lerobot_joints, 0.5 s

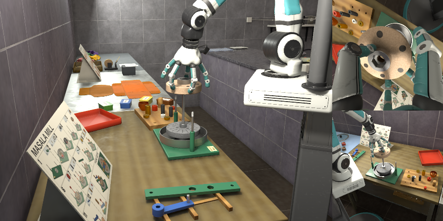R joints -35 -2 134 -21 45 -51, 403 162 1113, 20 -16 -96, -16 97 -20, 94, tips 0 -55 147, 89 -29 145, 32 45 147, -32 46 147, -89 -29 146. Torso joints 777. Base. Camera 12 1288 1375, 37 -88 -30, -93 -38 -1
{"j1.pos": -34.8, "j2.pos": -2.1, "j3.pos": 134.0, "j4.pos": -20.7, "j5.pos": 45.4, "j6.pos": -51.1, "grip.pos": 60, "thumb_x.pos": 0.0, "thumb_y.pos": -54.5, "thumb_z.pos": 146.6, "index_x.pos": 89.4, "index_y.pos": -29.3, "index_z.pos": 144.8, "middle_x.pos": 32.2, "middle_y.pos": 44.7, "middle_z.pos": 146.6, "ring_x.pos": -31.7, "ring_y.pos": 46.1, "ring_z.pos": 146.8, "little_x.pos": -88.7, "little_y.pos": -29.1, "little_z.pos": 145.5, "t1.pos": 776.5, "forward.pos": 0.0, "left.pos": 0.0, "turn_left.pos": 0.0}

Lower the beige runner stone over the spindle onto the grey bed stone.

{"j1.pos": -35.1, "j2.pos": 9.4, "j3.pos": 137.0, "j4.pos": -29.2, "j5.pos": 32.8, "j6.pos": -40.5, "grip.pos": 50, "thumb_x.pos": 0.0, "thumb_y.pos": -16.7, "thumb_z.pos": 133.8, "index_x.pos": 89.5, "index_y.pos": -29.2, "index_z.pos": 144.7, "middle_x.pos": 10.8, "middle_y.pos": 15.3, "middle_z.pos": 136.4, "ring_x.pos": -11.4, "ring_y.pos": 15.0, "ring_z.pos": 136.7, "little_x.pos": -88.6, "little_y.pos": -29.2, "little_z.pos": 145.6, "t1.pos": 777.1, "forward.pos": 0.0, "left.pos": 0.0, "turn_left.pos": 0.0}
